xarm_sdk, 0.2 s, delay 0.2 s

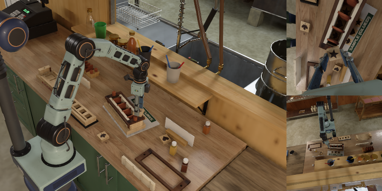R 508 -9 1060, 0 -1 -100, 89 45 -1, 48. Base. Camera -360 -879 2103, 57 55 -61, 72 -69 4
arm.set_servo_cartesian([507.7, -9.2, 1060.3, -179.6, 0.3, 116.6])
arm.set_gripper_position(295)
base.move(0.0, 0.0, 0.0)

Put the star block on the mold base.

arm.set_servo_cartesian([502.2, 10.8, 1060.5, -179.4, -0.1, 115.6])
arm.set_gripper_position(229)
base.move(-0.1, 0.1, 0.0)
